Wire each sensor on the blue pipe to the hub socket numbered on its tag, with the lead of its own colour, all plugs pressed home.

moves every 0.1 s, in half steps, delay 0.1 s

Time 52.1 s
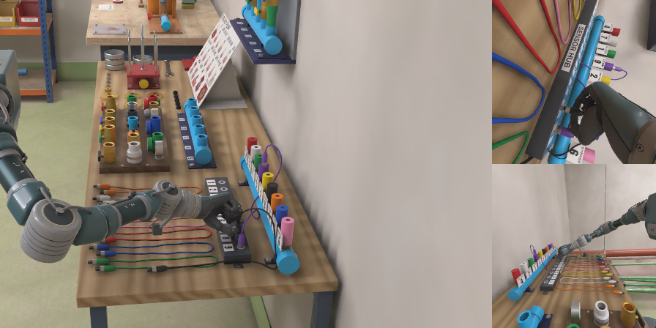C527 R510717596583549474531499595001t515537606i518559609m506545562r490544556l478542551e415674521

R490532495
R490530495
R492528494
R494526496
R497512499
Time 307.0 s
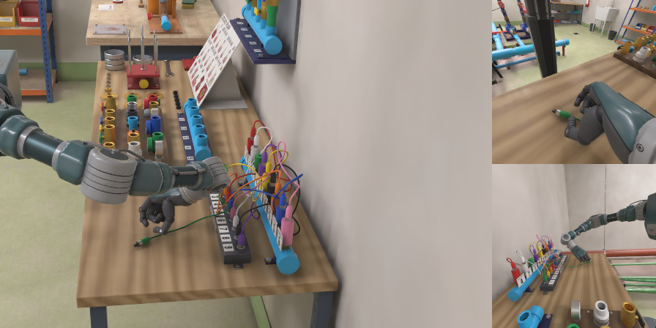C527 R452723598465587464429500570012t517528606i518566608m506544574r490540566l478539560e439655543

R483534487
R491520493499500498500
hold
hold
hold
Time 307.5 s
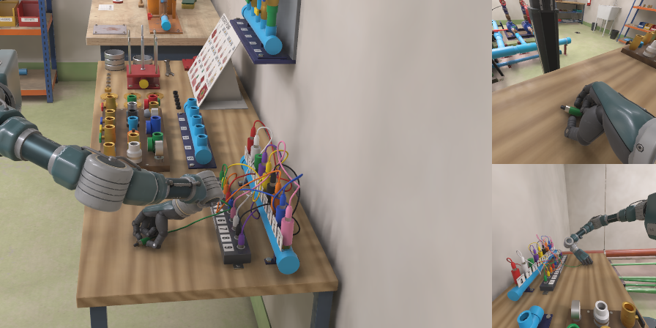C527 R449730595466587464428500570012t517528606i518566608m506544574r490540566l478539560e437658541

hold
hold
hold
hold
Rt500502500i500498500
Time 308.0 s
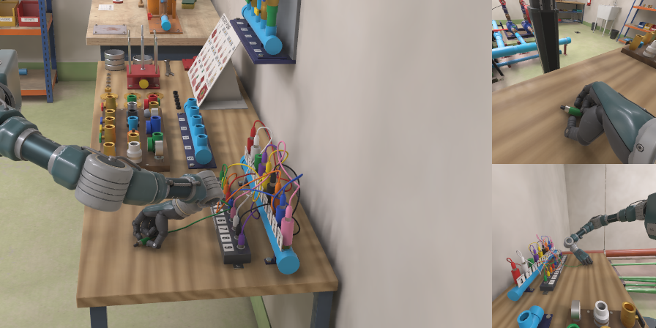C527 R449730595466587464428501570012t517528606i518566608m506544574r490540566l478539560e437658541

Rt500505500i500495500
hold
Ri501495500
Ri501495500
Rt500501500i501495500
